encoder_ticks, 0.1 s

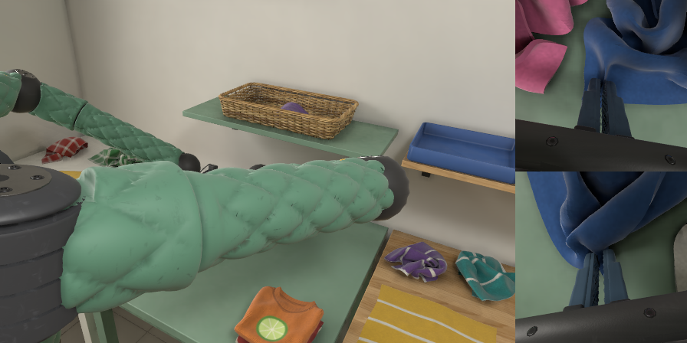R joints 79 25 -109 81 -93 49 -16, 854 -16 818, 9 27 -96, 95 -30 0, 8. L joints 81 35 -113 91 63 -45 45, 858 130 818, 34 -17 -93, -43 -91 1, 4. Torso joints 796. Base. Camera -31 -546 1558, 77 43 -46, 50 -87 3
2944,2337,813,2972,990,2606,1868,8,2965,2446,765,3081,2764,1540,2565,4,796,0,0,2048

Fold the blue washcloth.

2941,2335,812,2969,989,2605,1867,7,2964,2445,764,3079,2764,1541,2564,6,796,0,0,2048
